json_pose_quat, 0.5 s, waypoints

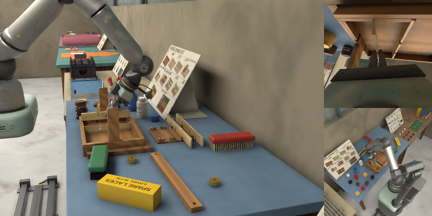R 412 -104 66, -59 14 -79, 0 -98 -18, 4. Base. Camera 289 -1325 441, 25 93 -28, 96 -26 0
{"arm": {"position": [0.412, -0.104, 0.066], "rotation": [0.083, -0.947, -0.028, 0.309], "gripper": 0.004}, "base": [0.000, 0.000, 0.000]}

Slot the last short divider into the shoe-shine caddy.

{"arm": {"position": [0.413, -0.107, 0.060], "rotation": [0.080, -0.948, -0.027, 0.307], "gripper": 0.000}}
